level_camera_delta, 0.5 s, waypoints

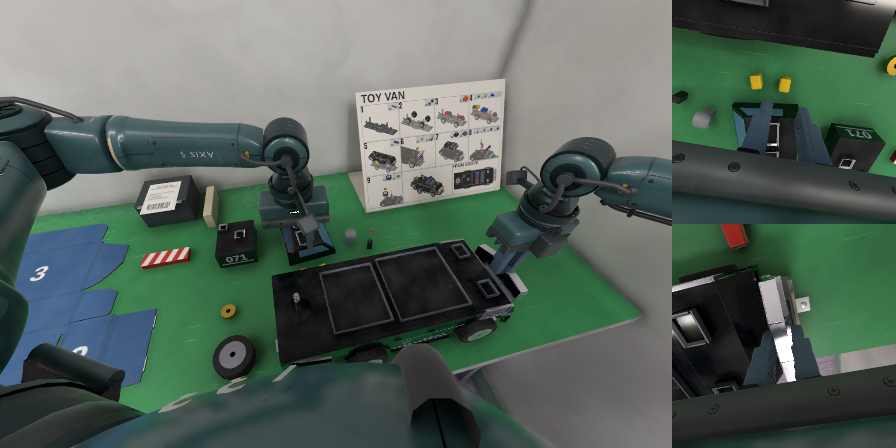R 305 403 290, 0 100 0, 97 0 25, 17. L -69 402 337, 0 100 -1, -99 0 -15, 26. Base. Head 16 46. Camera 513, 0 72 70, 100 0 0

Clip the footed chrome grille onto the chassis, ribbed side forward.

R500514499500501501483 L500500500 B500500500 E499500
